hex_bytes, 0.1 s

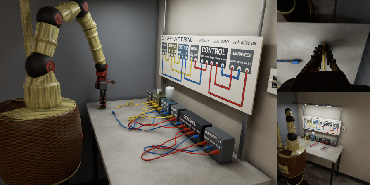R -250 491 1477, -1 100 0, -37 -1 93, 13. Base. Camera 516, 0 26 97, 100 -2 0

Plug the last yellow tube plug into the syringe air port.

7FB7FC70C7F2817901FFF800800800
